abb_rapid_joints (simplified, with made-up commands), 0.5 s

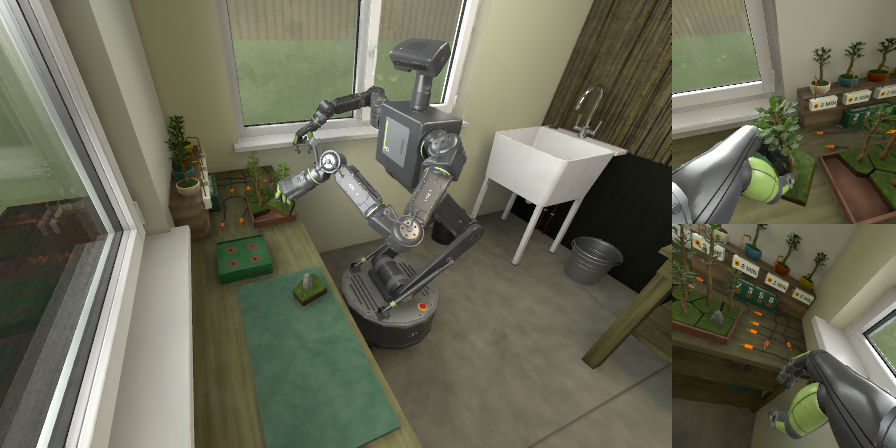R joints 89 116 -95 131 68 -49 43, 326 -446 137, 7 13 -99, 96 -29 3, 35, tips 15 22 124, 24 72 125, 6 72 126, -10 40 66, -21 39 59. L joints 54 33 -46 114 39 -78 76, 531 59 188, 13 -50 -85, -99 -13 -7, 1, tips 15 -38 123, 24 -56 126, 6 -51 124, -10 -43 56, -22 -41 51. Torso joints 310. Base. Camera 704 939 707, -31 -76 -58, -93 36 3
T_ROB_R: MoveAbsJ [88.8,115.5,-94.8,131.2,68.0,-49.2,42.7], v10, fine, tool0;
T_ROB_R: g_MoveTo 35.3;
T_ROB_R: Set_thumb [15.0,21.5,123.9];
T_ROB_R: Set_index [23.5,72.0,125.5];
T_ROB_R: Set_middle [6.2,71.7,125.6];
T_ROB_R: Set_ring [-9.8,39.9,66.1];
T_ROB_R: Set_little [-21.0,39.4,59.5];
T_ROB_L: MoveAbsJ [54.1,33.1,-46.4,114.0,39.1,-78.2,75.8], v10, fine, tool0;
T_ROB_L: g_MoveTo 1.1;
T_ROB_L: Set_thumb [14.9,-37.6,123.4];
T_ROB_L: Set_index [24.4,-56.3,126.0];
T_ROB_L: Set_middle [6.0,-51.1,123.8];
T_ROB_L: Set_ring [-10.4,-43.2,56.0];
T_ROB_L: Set_little [-22.0,-41.5,50.7];
Set_torso [310.4];
Set_base [0.0,0.0,0.0];

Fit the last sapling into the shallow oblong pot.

T_ROB_R: MoveAbsJ [88.9,115.6,-94.8,131.2,68.0,-49.2,42.7], v10, fine, tool0;
T_ROB_R: g_MoveTo 35.1;
T_ROB_R: Set_thumb [14.9,21.3,123.9];
T_ROB_R: Set_index [22.8,72.2,125.5];
T_ROB_R: Set_middle [6.0,70.9,124.7];
T_ROB_R: Set_ring [-9.9,40.1,65.4];
T_ROB_R: Set_little [-21.3,39.1,58.9];
T_ROB_L: MoveAbsJ [55.9,14.1,-58.1,105.8,12.3,-94.9,98.0], v200, fine, tool0;
T_ROB_L: g_MoveTo 0.0;
T_ROB_L: Set_thumb [18.4,-48.5,119.7];
T_ROB_L: Set_index [21.7,-44.7,121.7];
T_ROB_L: Set_middle [6.4,-51.6,124.3];
T_ROB_L: Set_ring [-10.8,-42.7,55.8];
T_ROB_L: Set_little [-21.3,-40.7,51.4];
Set_base [0.1,0.2,0.0];
